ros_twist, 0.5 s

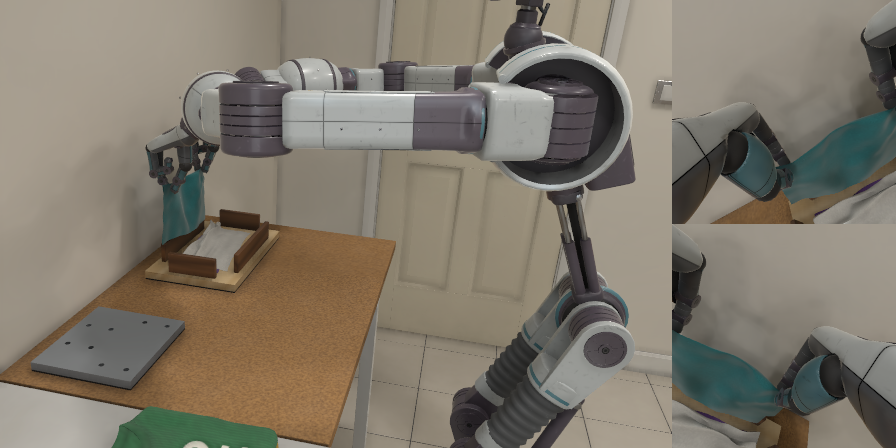R 862 -255 218, 4 5 -100, 100 -2 4, 0, tips 21 51 154, 24 70 156, 9 56 78. L 863 -61 219, 4 -4 -100, -100 1 -4, 0, tips 22 -48 151, 25 -68 153, 9 -56 79. Base. Camera 209 1259 697, 17 -92 -36, -98 -20 6

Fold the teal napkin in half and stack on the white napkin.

right_twist: {linear: {x: 0.001, y: 0.000, z: -0.002}, angular: {x: 0.00, y: 0.00, z: 0.00}}
right_gripper: {position: 0.000}
right_thumb: {thumb_x: 0.000, thumb_y: 0.000, thumb_z: 0.000}
right_index: {index_x: 0.000, index_y: 0.000, index_z: 0.000}
right_middle: {middle_x: 0.000, middle_y: 0.000, middle_z: 0.000}
left_twist: {linear: {x: 0.001, y: 0.002, z: -0.001}, angular: {x: 0.00, y: 0.00, z: 0.00}}
left_gripper: {position: 0.000}
left_thumb: {thumb_x: 0.000, thumb_y: 0.000, thumb_z: 0.000}
left_index: {index_x: 0.000, index_y: 0.000, index_z: 0.000}
left_middle: {middle_x: 0.000, middle_y: 0.000, middle_z: 0.000}
cmd_vel: {linear: {x: 0.000, y: 0.000}, angular: {z: 0.000}}
